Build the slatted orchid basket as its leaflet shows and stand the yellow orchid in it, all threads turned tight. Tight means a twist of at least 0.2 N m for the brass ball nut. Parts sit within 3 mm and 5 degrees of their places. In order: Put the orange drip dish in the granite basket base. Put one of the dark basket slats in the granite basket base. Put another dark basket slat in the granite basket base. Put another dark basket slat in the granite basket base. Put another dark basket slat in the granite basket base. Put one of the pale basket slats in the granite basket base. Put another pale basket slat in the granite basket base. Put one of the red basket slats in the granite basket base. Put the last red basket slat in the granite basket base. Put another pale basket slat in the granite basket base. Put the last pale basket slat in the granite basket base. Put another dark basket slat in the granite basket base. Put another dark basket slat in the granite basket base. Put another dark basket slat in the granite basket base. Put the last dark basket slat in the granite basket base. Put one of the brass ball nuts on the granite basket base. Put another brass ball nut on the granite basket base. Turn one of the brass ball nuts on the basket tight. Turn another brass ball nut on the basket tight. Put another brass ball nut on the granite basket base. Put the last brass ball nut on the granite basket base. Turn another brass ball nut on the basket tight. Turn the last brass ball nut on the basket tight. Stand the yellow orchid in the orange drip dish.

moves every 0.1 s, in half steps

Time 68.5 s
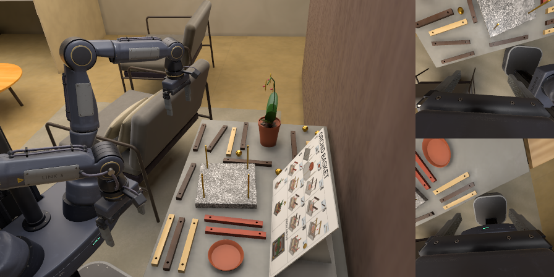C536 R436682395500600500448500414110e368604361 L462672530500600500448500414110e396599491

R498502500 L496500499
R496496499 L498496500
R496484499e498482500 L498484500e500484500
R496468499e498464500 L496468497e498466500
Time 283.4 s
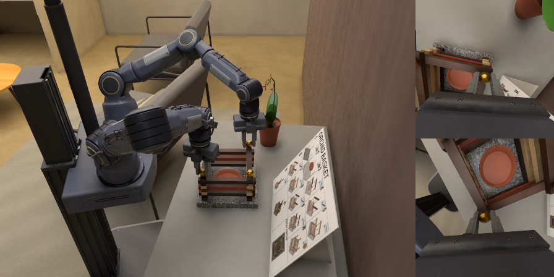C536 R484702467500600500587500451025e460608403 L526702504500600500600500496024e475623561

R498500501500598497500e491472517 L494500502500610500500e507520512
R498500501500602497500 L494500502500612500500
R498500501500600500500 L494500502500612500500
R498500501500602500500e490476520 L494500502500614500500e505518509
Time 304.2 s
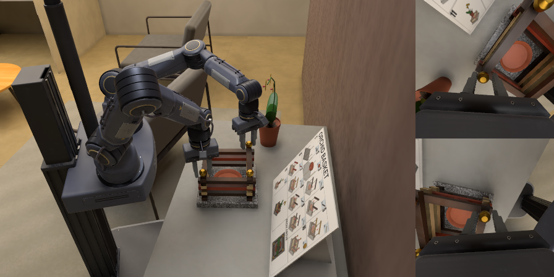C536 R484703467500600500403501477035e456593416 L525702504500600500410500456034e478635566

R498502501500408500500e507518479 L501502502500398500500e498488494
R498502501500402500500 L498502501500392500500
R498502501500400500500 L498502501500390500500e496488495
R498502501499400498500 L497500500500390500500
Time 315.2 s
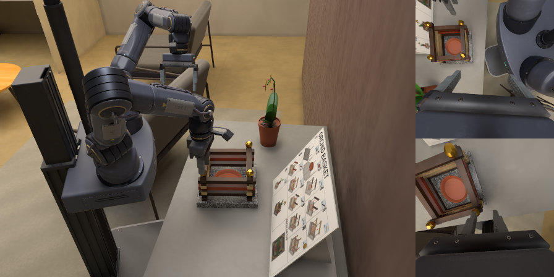C536 R486689458500600501472501404036e440589409 L461653532494592462401501517110e424611621

R508508455 L457486597485462504500
R510510451 L488492608484462502500
R510510451e483500491 L520500609483462501500
R509512450e484502490 L549514601484462500500
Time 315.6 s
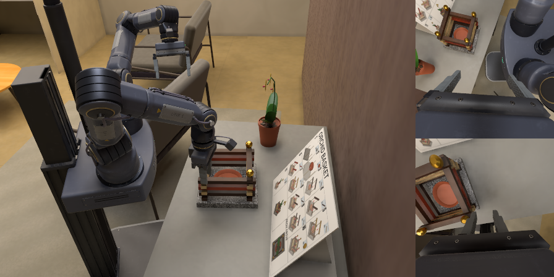C536 R488690448500600500472500404036e437589408 L458650554506587451401500489110e400624633

R509510450e485500491 L576532580486462498500
R509510450 L597548561485458497500
R509510453 L608560540485458494500
R507510457 L611566522485458491500e529530508
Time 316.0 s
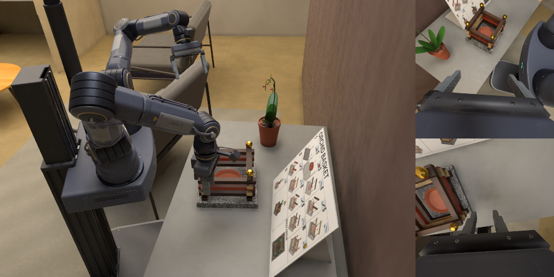C536 R490692438500600500472500404036e434590405 L476659567522581446408499461110e397632635

R506508459 L615570507487458490500e541526506
R504508463 L614572497487456490500e545518503
R505508471 L609570490489458489500e552512498
R503506475 L611574486489456486500e559508494
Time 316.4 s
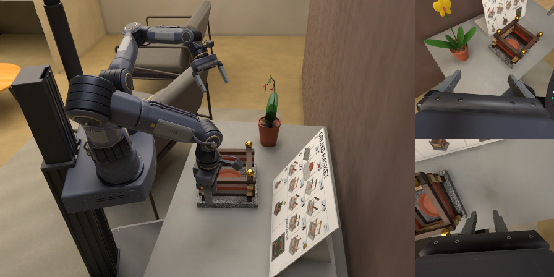C536 R492693430500600500472500404036e433591404 L500674567543574448424499435110e407637636

R502504480 L610574482489456486500e567496488
R502504486 L604570480489458486500e576500483
R500504490 L594564480492462486500e580502478
L587562478494466487500e581506474
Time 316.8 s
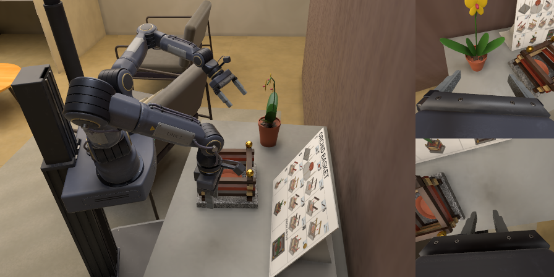C536 R492694427500600500472500404036e433591403 L523688564563566459446499416110e423638633

R499502496 L578558477494470487500e579528474
R499502498 L573554476494472487500
L558544480495480491500
L537530486
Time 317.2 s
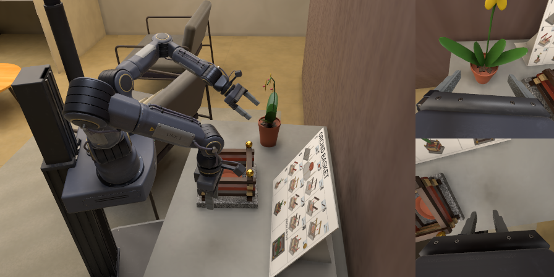C536 R492694426500600500472500404036e432592403 L537698559574560469462499407110e437649628

L517516492
L505508496
hold
hold
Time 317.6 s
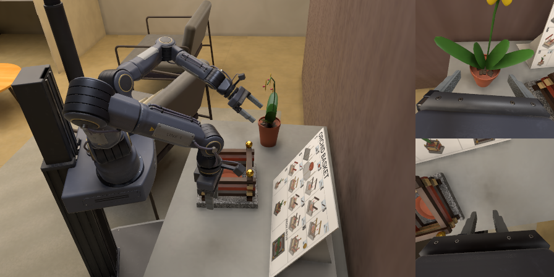C536 R492694427500600500472500404036e432591403 L541701558575559471464499407110e440652627

hold
hold
hold
L498502497
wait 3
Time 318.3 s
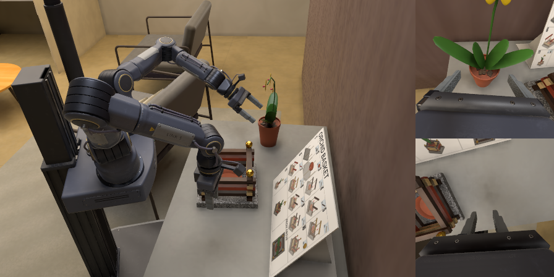C536 R492694427500600500472500404036e432592403 L541701558575559471464499407110e440652627

L508508497
L518518491502498499500
L530528487
L538532483
